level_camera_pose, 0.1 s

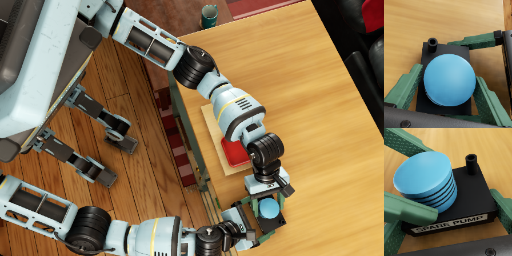R 224 952 11, 80 49 36, 40 2 -92, 100. L 234 916 30, 17 73 -66, -96 -1 -27, 65. Camera 972, 2 96 28, 100 -2 0
R556738253580549536540502408100 L558729257517573434404499473065

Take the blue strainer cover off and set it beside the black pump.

R556738253580549536540502408085 L559729257517573434404499473042
